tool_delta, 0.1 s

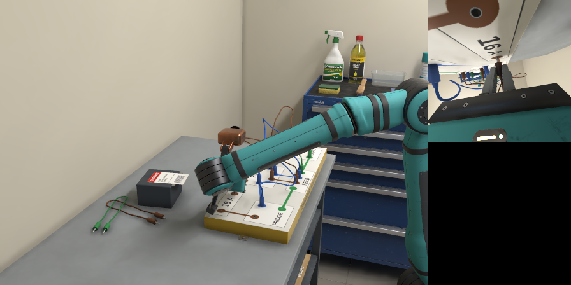R 52 631 1295, 26 51 82, -95 0 31, 13. Base. Camera 703, 0 35 94, 100 1 0

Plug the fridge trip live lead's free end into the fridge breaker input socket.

R501500501500500500490 B500500500
